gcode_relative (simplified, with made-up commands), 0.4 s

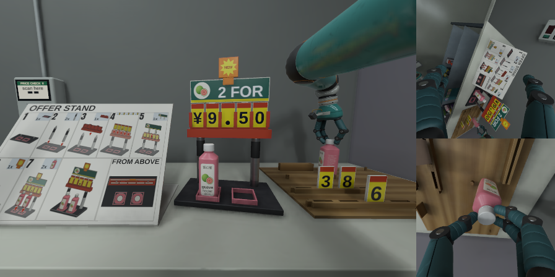R 206 -824 157, -13 -18 -98, 82 -58 0, 24, tips 0 -21 145, 12 22 146, -12 19 147. L 397 278 415, 56 -36 -75, 71 -25 66, 126, tips 0 75 145, 12 -74 147, -12 -74 147. Base. Head -46 6. Camera 172 -66 224, 69 -71 -11, -72 -70 0

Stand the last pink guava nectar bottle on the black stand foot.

T1 G91 G1 X0.0 Y0.0 Z0.0 A0.0 B0.0 C0.0 S6.0
T1 M100 (thumb) 0.0 14.5 -5.7
T1 M100 (index) 0.0 -10.6 -3.7
T1 M100 (middle) 0.0 -11.3 -4.7
